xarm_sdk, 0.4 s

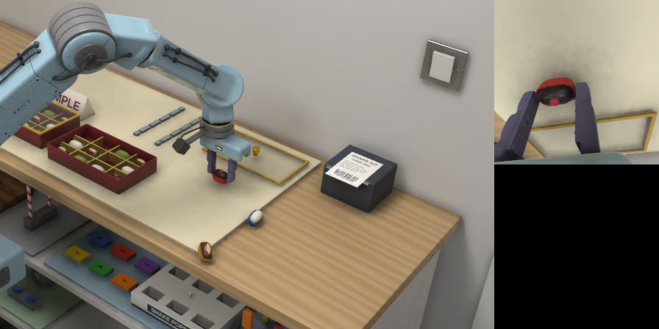R 528 -311 926, 0 0 -100, 1 100 0, 40. Camera -643 -1139 1850, 71 45 -54, 58 -81 8
arm.set_servo_cartesian([528.1, -311.3, 926.2, 180.0, 0.0, 179.4])
arm.set_gripper_position(478)

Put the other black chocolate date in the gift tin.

arm.set_servo_cartesian([513.7, -241.7, 969.6, 176.8, 0.0, 179.3])
arm.set_gripper_position(475)
